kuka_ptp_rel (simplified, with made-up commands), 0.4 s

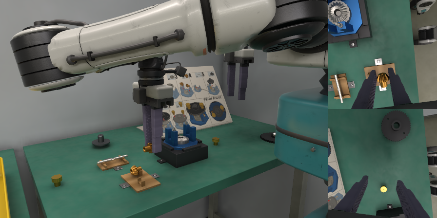R joints 106 37 -106 89 -78 84 -24, 510 -199 182, 0 0 -100, -96 29 -1, 66. L joints 72 50 -76 113 -101 94 -27, 416 209 99, 0 -1 -100, -100 -2 0, 28. Torso joints 377. Base. Camera -154 526 351, 83 -51 -23, -53 -85 -1

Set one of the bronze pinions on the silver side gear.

R: PTP_REL {A1 0.03, A2 -0.01, A3 0.00, A4 0.06, A5 0.00, A6 0.01, A7 0.06}
L: PTP_REL {A1 6.88, A2 -14.63, A3 1.76, A4 -12.05, A5 3.38, A6 6.08, A7 2.54}
L: GRIP(17.6)
